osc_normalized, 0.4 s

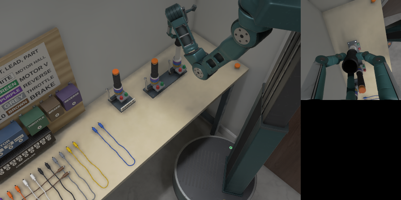R 353 -292 298, -13 -21 -97, -22 96 -17, 29, tips 0 -22 151, 20 12 152, -20 11 152. Base. Camera 210 829 1338, 15 -55 -82, -97 -24 -1

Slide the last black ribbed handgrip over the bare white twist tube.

[-0.006, 0.003, -0.127, 0.000, 0.000, 0.000, 0.81, 0.000, 0.000, 0.000, 0.000, 0.000, 0.000, 0.000, 0.000, 0.000, 0.000, 0.000, 0.000]
